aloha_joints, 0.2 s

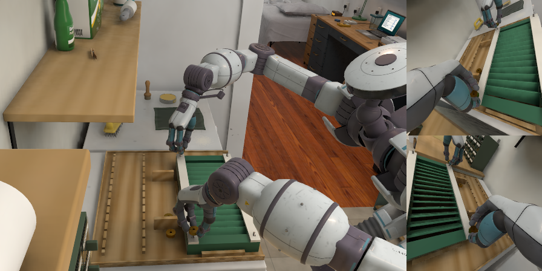R joints 140 58 -96 109 98 -56 1, 743 -173 97, 0 1 -100, 65 76 1, 19, tips 21 38 153, 34 77 154, 10 77 155. L joints 135 64 -89 108 100 -60 -7, 739 244 93, 0 1 -100, -64 77 1, 18, tips 22 -38 152, 33 -76 154, 9 -78 155. Torso joints 270. Base. Camera 873 1059 825, -14 -87 -48, -99 12 7
[2.349, 1.112, -1.553, 1.877, 1.740, -1.052, -0.120, 0.15, 0.022, -0.038, 0.152, 0.033, -0.076, 0.154, 0.009, -0.078, 0.155, 2.443, 1.008, -1.669, 1.900, 1.711, -0.973, 0.025, 0.16, 0.021, 0.038, 0.153, 0.034, 0.077, 0.154, 0.010, 0.077, 0.155, 0.270, 0.000, 0.000, 0.000]

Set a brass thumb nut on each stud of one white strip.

[2.344, 1.116, -1.553, 1.881, 1.737, -1.048, -0.121, 0.03, 0.022, -0.050, 0.149, 0.033, -0.071, 0.152, 0.009, -0.070, 0.152, 2.444, 1.008, -1.669, 1.901, 1.711, -0.973, 0.026, 0.03, 0.022, 0.047, 0.151, 0.033, 0.072, 0.152, 0.009, 0.071, 0.152, 0.270, 0.000, 0.000, 0.000]
